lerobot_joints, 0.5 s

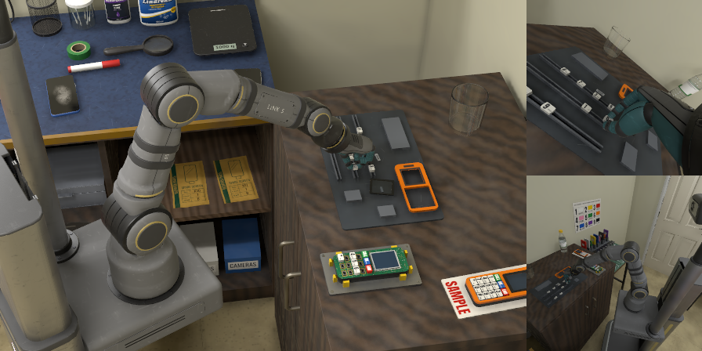R joints -4 14 -8 113 -14 16 37, 541 -19 33, 7 16 -98, 91 -41 0, 0, tips 12 31 105, 13 49 106, 6 37 59. Torso joints 492. Base. Camera -300 -1044 1305, 37 61 -70, 85 -53 -1
{"j1.pos": -4.4, "j2.pos": 14.5, "j3.pos": -7.7, "j4.pos": 112.6, "j5.pos": -13.6, "j6.pos": 15.7, "j7.pos": 37.2, "grip.pos": 0, "thumb_x.pos": 12.5, "thumb_y.pos": 30.5, "thumb_z.pos": 104.5, "index_x.pos": 13.2, "index_y.pos": 49.3, "index_z.pos": 105.6, "middle_x.pos": 5.6, "middle_y.pos": 37.1, "middle_z.pos": 58.7, "t1.pos": 491.6, "forward.pos": 0.0, "left.pos": 0.0, "turn_left.pos": 0.0}

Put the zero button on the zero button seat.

{"j1.pos": 15.7, "j2.pos": 1.1, "j3.pos": -2.6, "j4.pos": 124.4, "j5.pos": 14.7, "j6.pos": 17.0, "j7.pos": -3.2, "grip.pos": 1, "thumb_x.pos": 12.8, "thumb_y.pos": 36.6, "thumb_z.pos": 102.9, "index_x.pos": 14.2, "index_y.pos": 43.2, "index_z.pos": 103.7, "middle_x.pos": 5.6, "middle_y.pos": 37.1, "middle_z.pos": 57.4, "t1.pos": 491.6, "forward.pos": 0.2, "left.pos": 0.1, "turn_left.pos": 0.0}
